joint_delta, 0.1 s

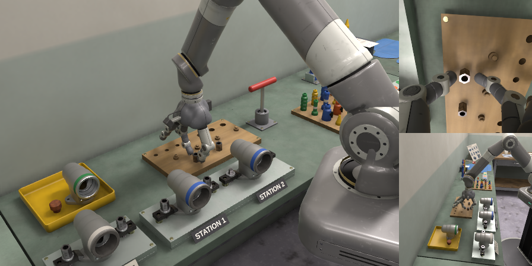R joints 12 40 -11 105 1 43 -18, 563 -196 869, 0 0 -100, 92 -40 0, 31, tips 0 -28 176, 30 125 157, 0 27 178, -30 125 157. Torso joints 778. Camera 28 748 1567, 42 -76 -50, -89 -46 -5

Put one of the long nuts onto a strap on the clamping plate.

R501503501501503494501492t500504500i500500500m500496500r500500500
